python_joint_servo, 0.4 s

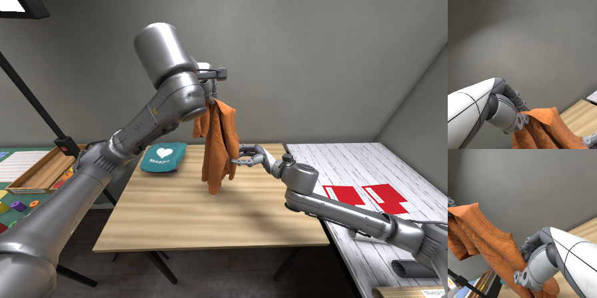R joints 28 54 -53 122 -7 -19 145, 576 -56 268, 9 97 -21, 100 -9 0, 27, tips 15 30 134, 25 73 135, 6 75 135, -11 74 131. L joints 67 26 -34 128 28 -112 66, 611 20 473, 36 -18 -92, -92 10 -38, 0, tips 18 -45 133, 24 -60 136, 6 -58 135, -11 -53 132. Torso joints 748. Base. Camera 141 -4 676, 76 -2 -65, -3 -100 0
right.servo_j([0.497, 0.947, -0.927, 2.133, -0.122, -0.329, 2.536])
right.gripper.move(0.027)
right.move_thumb(0.015, 0.030, 0.134)
right.move_index(0.025, 0.073, 0.135)
right.move_middle(0.006, 0.075, 0.135)
right.move_ring(-0.011, 0.074, 0.131)
left.servo_j([1.177, 0.450, -0.590, 2.231, 0.485, -1.951, 1.149])
left.gripper.move(0.000)
left.move_thumb(0.018, -0.045, 0.133)
left.move_index(0.024, -0.060, 0.136)
left.move_middle(0.006, -0.058, 0.135)
left.move_ring(-0.011, -0.053, 0.132)
torso.move(0.748)
base.move(0.000, 0.000, 0.000)

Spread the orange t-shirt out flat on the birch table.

right.servo_j([0.495, 0.947, -0.927, 2.135, -0.123, -0.331, 2.535])
right.gripper.move(0.020)
right.move_thumb(0.015, 0.034, 0.133)
right.move_index(0.025, 0.067, 0.134)
right.move_middle(0.006, 0.071, 0.135)
right.move_ring(-0.011, 0.071, 0.131)
left.move_thumb(0.020, -0.063, 0.125)
left.move_index(0.022, -0.047, 0.131)
left.move_middle(0.006, -0.053, 0.132)
left.move_ring(-0.011, -0.054, 0.132)
